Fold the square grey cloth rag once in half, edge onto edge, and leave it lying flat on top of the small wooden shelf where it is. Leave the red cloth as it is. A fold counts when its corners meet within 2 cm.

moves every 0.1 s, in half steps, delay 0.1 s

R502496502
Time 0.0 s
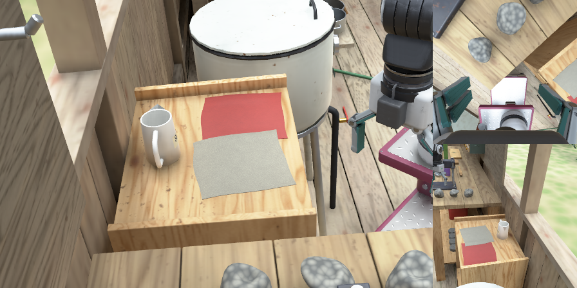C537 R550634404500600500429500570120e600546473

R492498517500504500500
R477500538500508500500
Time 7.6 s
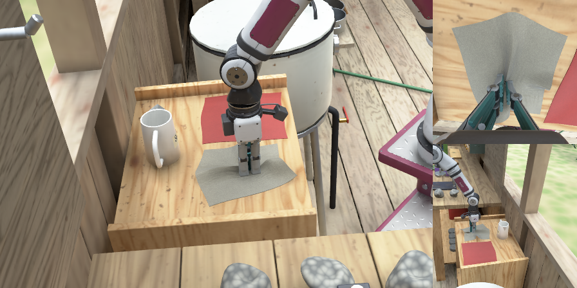C537 R497692481500600501487499599002e553563469

R502468496
R502460496
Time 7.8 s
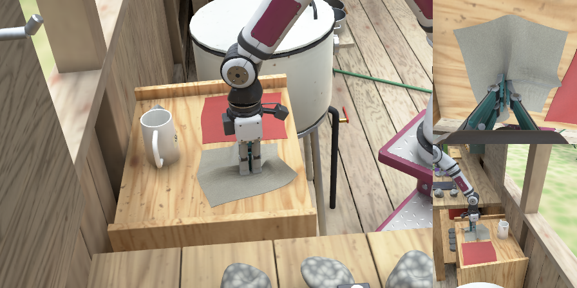C537 R497690480500600500487500599002e554562469

R502474496
R502488498
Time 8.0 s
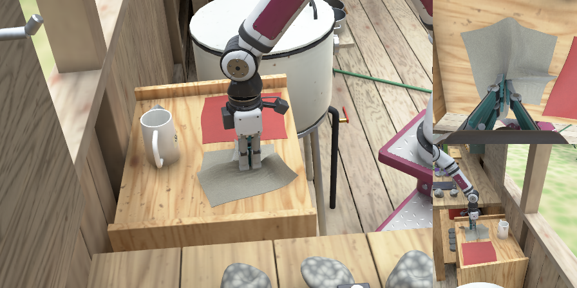C537 R497686480500600500487500599002e556560469

hold
hold
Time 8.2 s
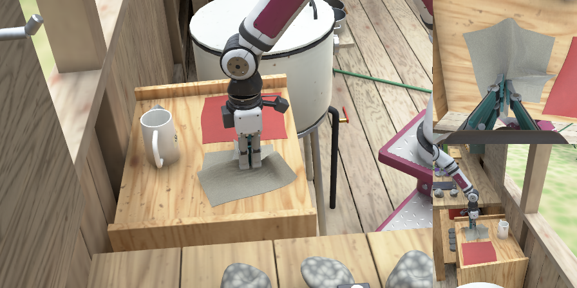C537 R497686479500600500487500599002e557560469

hold
hold
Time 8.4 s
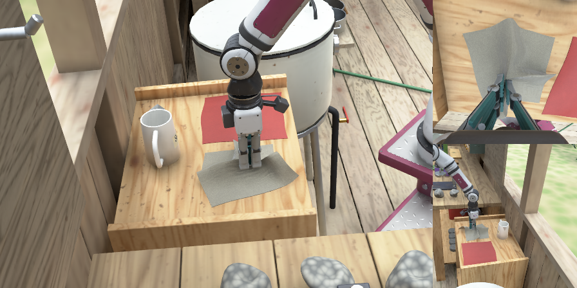C537 R497686479500600500487500599002e557560469

R500498502
hold
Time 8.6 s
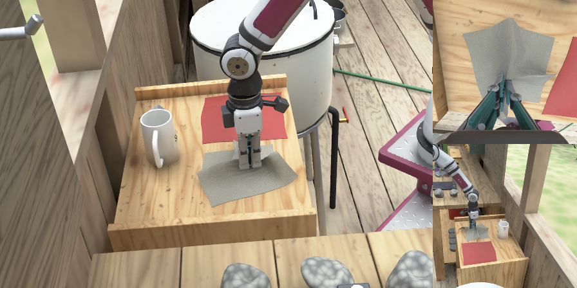C537 R497686479500600500487500599002e557560469

hold
R502496502
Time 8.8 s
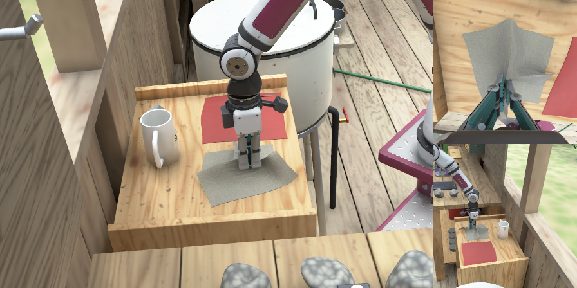C537 R497686480500600500487500599002e557560469

hold
hold
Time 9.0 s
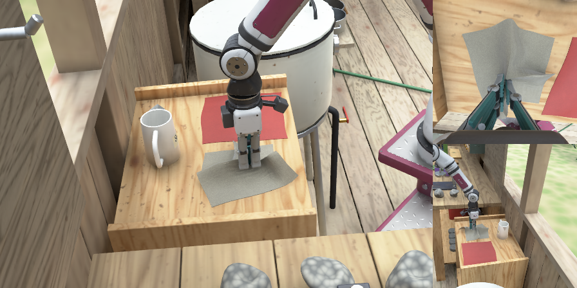C537 R497686480500600500487500599002e557560469

hold
R502510502
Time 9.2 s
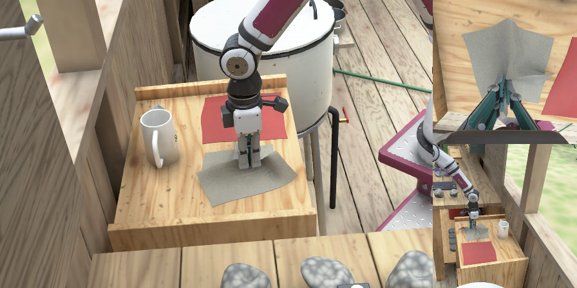C537 R497686480500600500487500599002e557560469

R502522504
R502524504
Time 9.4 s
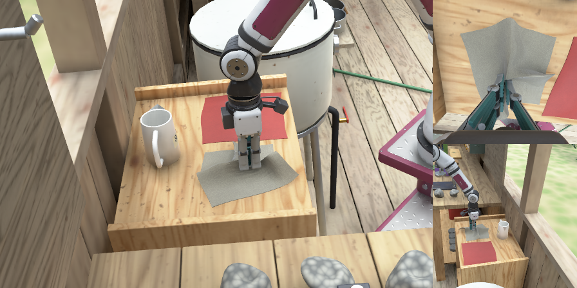C537 R497688480500600500487500599002e556560469

R502518504
R500514504
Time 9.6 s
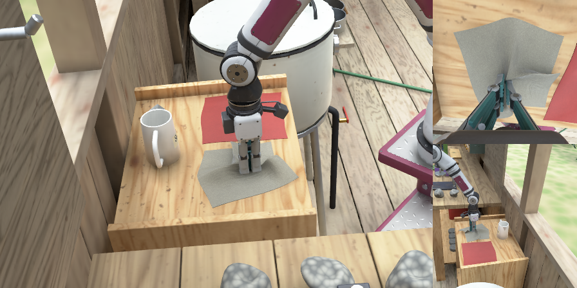C537 R497691480500600500487500599002e554562470

R500512502
R502508502
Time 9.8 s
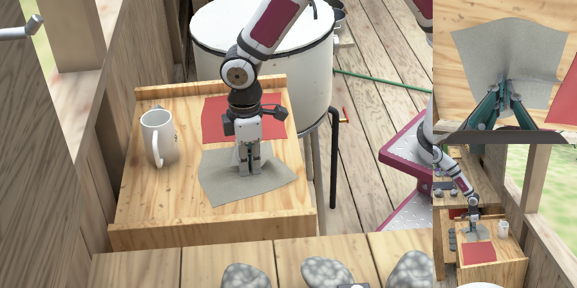C537 R497692481500600500487500599002e553562470

R502508504500500500512
R502506504
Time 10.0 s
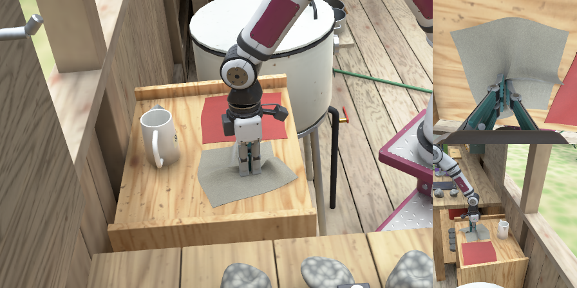C537 R497692481500600500487500599002e553562470

R502504504500500500522
R502506502
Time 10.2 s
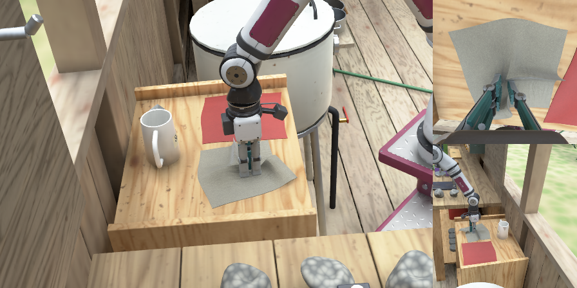C537 R496692481500600500487500599016e553562470

R502506502500500500515
R502506504
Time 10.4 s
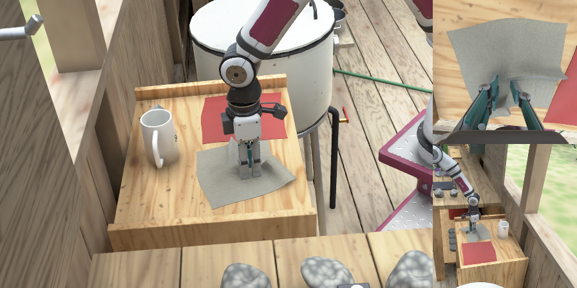C537 R496692481500600500487500599028e553562470

R504506502500500500515
R504506504
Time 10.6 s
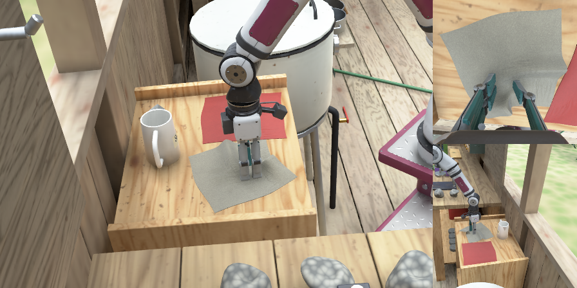C537 R496692482500600500487500599037e553562470

R502506502500500500517
R502506504
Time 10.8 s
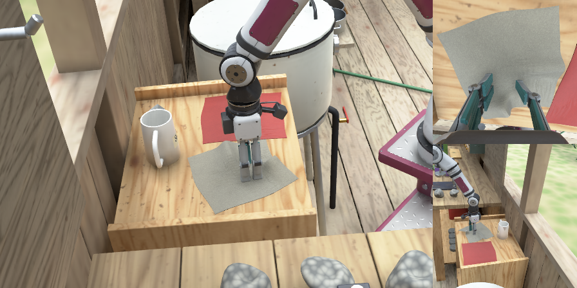C537 R496692482500600499487501599052e553562471

R502506502
hold
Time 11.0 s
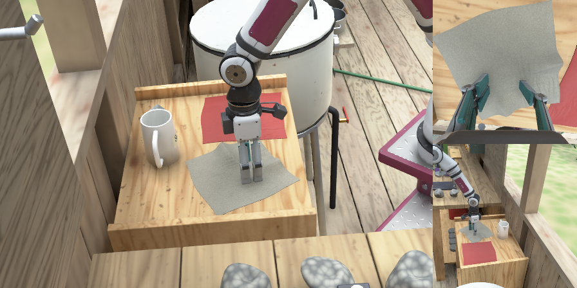C537 R496692482500600499487501599064e552563471

hold
R502504502502502500500
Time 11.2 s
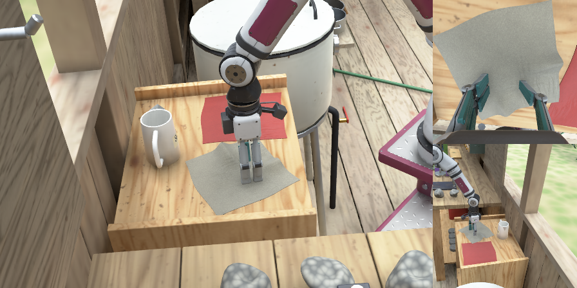C537 R496692482500600499487501599064e552563471

R504504500502512500500
R504504500502522500500
